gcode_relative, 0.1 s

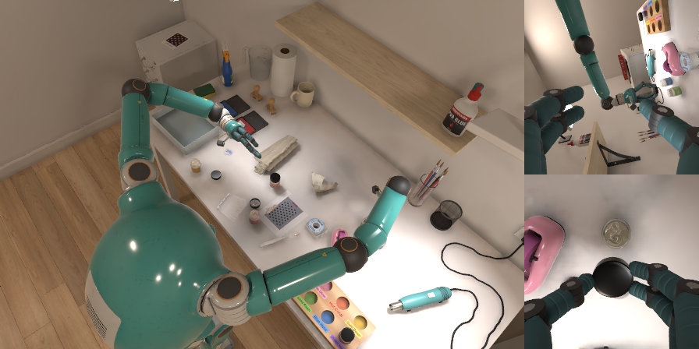R 677 -287 109, 0 0 -100, 97 -26 -1, 33, tips 0 -26 145, 12 25 146, -12 24 146. L 469 151 258, 0 -100 0, 34 0 -94, 57, tips 0 38 146, 12 -36 147, -12 -36 147. Base. Camera -59 -478 1305, 38 42 -82, 77 -64 3

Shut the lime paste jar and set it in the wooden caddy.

T1 G91 G1 X1.9 Y4.0 Z-4.1 A1.7 B-0.4 C0.0 S18.2
T2 G91 G1 X0.0 Y0.0 Z0.0 A0.0 B0.0 C0.0 S57.1
